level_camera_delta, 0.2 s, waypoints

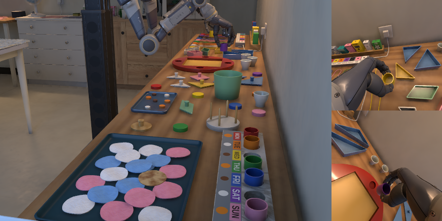R 271 271 1630, 7 99 -13, 98 -4 17, 29, tips 15 25 124, 24 69 126, 6 69 125, -10 42 57, -22 41 51. L 273 267 2074, 1 91 -41, -99 -5 -13, 29, tips 15 -24 124, 24 -67 125, 6 -68 125, -10 -43 56, -22 -42 51. Base. Camera 384, 0 35 94, 100 1 0

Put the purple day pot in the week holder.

R452496481500502501485t500512497i499494499m500494498r500502499l501499501 L500500500500500500485t501488497i499507498m500505498r500500500l500500500 B500500500
